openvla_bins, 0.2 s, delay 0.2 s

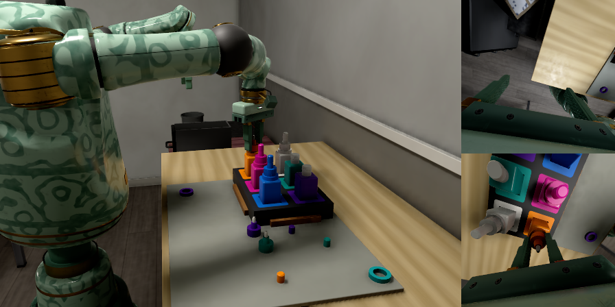R 62 -24 1031, 2 95 32, -75 23 -62, 29. L -155 -247 1319, 3 94 33, 24 31 -92, 110. Base. Camera 449, -2 -94 -33

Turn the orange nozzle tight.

128 128 128 127 127 129 90 128 128 128 128 128 128 255 128 128 128
